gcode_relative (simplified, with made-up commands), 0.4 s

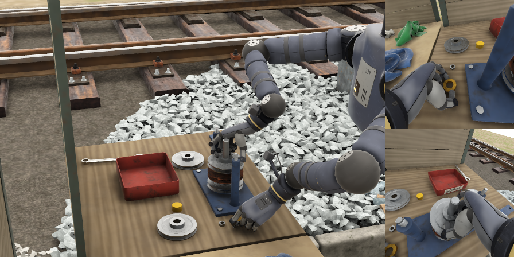R 514 -10 106, 25 36 -90, 83 -56 0, 30, tips 17 16 107, 16 78 107, 6 43 74, -10 40 66, -22 39 60. L 483 165 -2, 23 -38 -90, -86 -52 0, 19, tips 17 -23 107, 17 -69 108, 6 -45 63, -10 -43 56, -22 -42 51. Base. Camera 715 1505 929, -6 -90 -42, -100 7 -1

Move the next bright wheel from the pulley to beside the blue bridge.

T1 G91 G1 X0.0 Y0.2 Z0.3 A0.1 B0.0 C-0.5 S20.7
T1 M100 (thumb) 0.5 6.7 -0.5
T1 M100 (index) 0.8 -7.9 0.1
T2 G91 G1 X0.0 Y0.0 Z0.0 A0.0 B0.0 C0.0 S21.0
T2 M100 (thumb) -1.0 17.4 5.9
T2 M100 (index) -3.4 -17.5 7.0
